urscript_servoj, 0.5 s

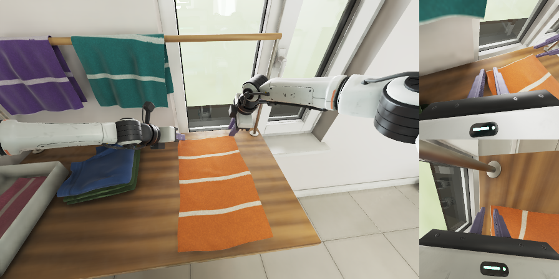R joints 98 15 -116 59 -81 51 -47, 689 -96 38, 39 14 -91, -92 -1 -40, 24. L joints 92 41 -113 97 -136 33 82, 643 127 35, 68 -32 -66, -19 -95 26, 25. Torso joints 271. Base. Head 0 42. Camera 154 0 467, 74 0 -67, 0 -100 0
servoj([1.7132, 0.2567, -2.0308, 1.0300, -1.4058, 0.8909, -0.8277]) # right
rq_move(206) # right
servoj([1.6138, 0.7104, -1.9760, 1.6948, -2.3755, 0.5710, 1.4338]) # left
rq_move(206) # left
set_torso([0.271])
set_base([0.000, 0.000, 0.0000])
set_head([0.0001, 0.7336])

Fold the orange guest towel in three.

servoj([1.7607, 0.2852, -2.0614, 1.1210, -1.4880, 0.8242, -0.7211]) # right
servoj([1.7249, 0.7087, -2.0490, 1.7116, -2.2448, 0.6217, 1.3150]) # left
rq_move(200) # left
set_base([0.000, 0.000, -0.0003])
set_head([-0.0022, 0.7327])
